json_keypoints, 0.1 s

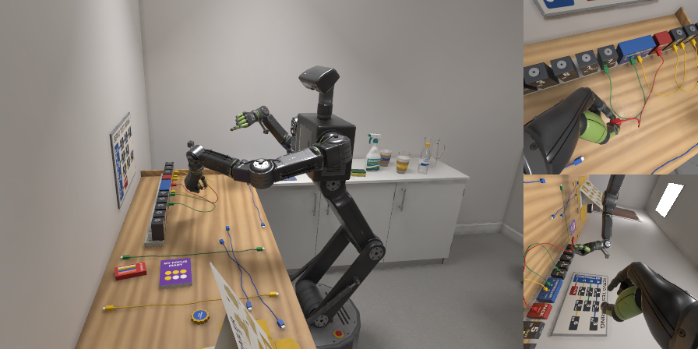R 365 -369 327, 92 10 -38, 2 95 30, 13, tips 14 27 125, 15 66 126, 6 43 74, -10 40 66, -21 39 59. L 547 -45 147, -57 -47 -67, -80 13 59, 2, tips 16 -33 124, 16 -55 126, 6 -45 63, -10 -42 56, -22 -42 51. Base. Camera 623 1499 781, -20 -91 -35, -98 21 3
{"right": {"points": [255.1, -381.3, 373.0, 364.9, -384.7, 321.9, 365.5, -353.1, 331.9], "thumb": [14.4, 26.7, 124.6], "index": [15.5, 66.2, 125.6], "middle": [6.2, 43.4, 74.3], "ring": [-9.8, 40.3, 66.0], "little": [-21.1, 39.2, 59.3]}, "left": {"points": [615.4, 11.4, 227.4, 537.9, -43.9, 153.5, 555.2, -46.8, 140.7], "thumb": [16.1, -33.3, 124.3], "index": [16.1, -54.9, 125.8], "middle": [6.5, -45.1, 62.7], "ring": [-10.3, -41.9, 56.0], "little": [-21.9, -41.7, 50.7]}, "base": [0.0, 0.0, 0.000]}

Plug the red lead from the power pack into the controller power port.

{"right": {"points": [255.0, -381.2, 373.0, 364.8, -384.4, 322.0, 365.4, -353.0, 332.0], "thumb": [14.6, 26.6, 124.6], "index": [14.4, 66.9, 125.6], "middle": [6.1, 43.3, 74.2], "ring": [-9.9, 39.6, 65.5], "little": [-20.9, 39.7, 58.6]}, "left": {"points": [610.6, -9.0, 235.7, 527.9, -62.8, 166.5, 542.8, -65.2, 153.5], "thumb": [16.5, -46.1, 120.3], "index": [18.1, -41.8, 120.8], "middle": [6.4, -45.0, 62.8], "ring": [-10.6, -42.0, 55.8], "little": [-21.4, -41.5, 51.1]}}
